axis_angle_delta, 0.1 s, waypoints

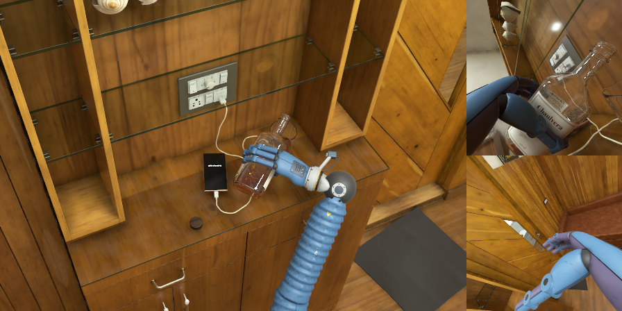R 574 -55 554, 51 80 -30, 76 -59 -27, 116, tips 15 -27 139, 23 111 142, 6 111 142, -11 111 137. L 595 649 95, 18 82 -55, 22 -57 -79, 86, tips 15 12 140, 23 -88 142, 6 -90 142, -11 -90 137. Camera -402 411 1331, 62 19 -76, 33 -94 3

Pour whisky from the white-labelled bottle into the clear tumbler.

right position: 0.0 0.1 0.1; rotation: 0.51 -0.86 0.04 0.1
left position: 0.0 -0.1 0.2; rotation: -0.89 -0.36 -0.27 0.7; gripper: 7.2; thumb: 0.1 -4.1 0.1; index: -0.1 2.4 -0.4; middle: 0.0 1.4 -0.3; ring: 0.0 0.7 -0.1
